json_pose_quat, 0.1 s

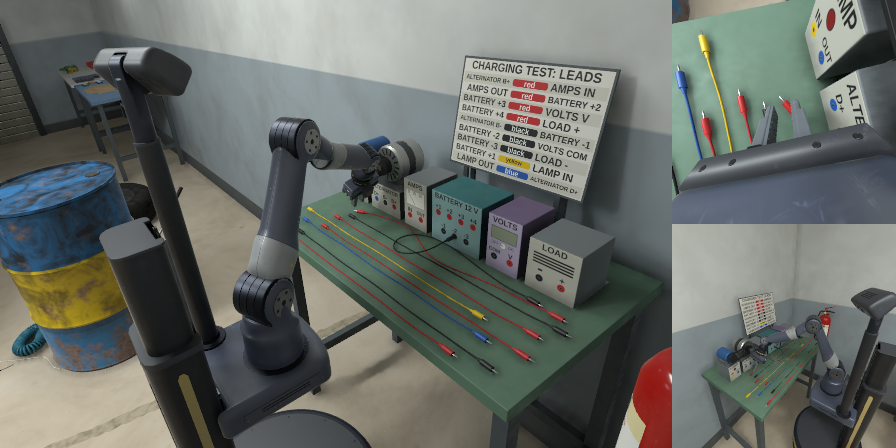R 550 301 58, 17 50 -85, 98 1 20, 22. Base. Camera -215 -815 723, 45 75 -48, 82 -56 -10
{"arm": {"position": [0.550, 0.301, 0.058], "rotation": [0.114, -0.658, -0.702, -0.248], "gripper": 0.022}, "base": [0.000, 0.000, 0.000]}

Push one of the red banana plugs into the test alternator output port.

{"arm": {"position": [0.551, 0.301, 0.056], "rotation": [0.118, -0.653, -0.706, -0.248]}}
